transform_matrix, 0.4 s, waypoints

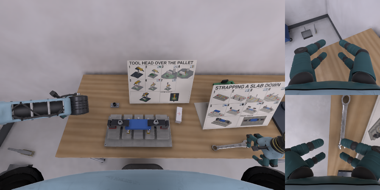R 220 -529 932, 0 0 -100, 100 9 0, 33, tips 19 -25 109, 19 24 109, -19 24 110, -19 -24 110. L 415 389 1030, 32 69 -65, 91 -42 0, 30, tips 18 23 131, 19 -23 131, -19 -23 131, -19 23 131. Base. Head 0 57. Camera 122 -1 1587, 54 0 -84, 0 -100 0
right matrix: -0.085 0.996 0.000 0.220 0.996 0.085 0.005 -0.529 0.005 0.000 -1.000 0.932; gripper: 0.033; thumb: 0.019 -0.025 0.109; index: 0.019 0.024 0.109; middle: -0.019 0.024 0.110; ring: -0.019 -0.024 0.110
left matrix: 0.271 0.908 0.321 0.415 0.586 -0.420 0.693 0.389 0.764 0.000 -0.646 1.030; gripper: 0.030; thumb: 0.018 0.023 0.131; index: 0.019 -0.023 0.131; middle: -0.019 -0.023 0.131; ring: -0.019 0.023 0.131
base: 0.000 0.000 0.000
head: -0.001 0.999

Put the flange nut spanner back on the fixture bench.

done
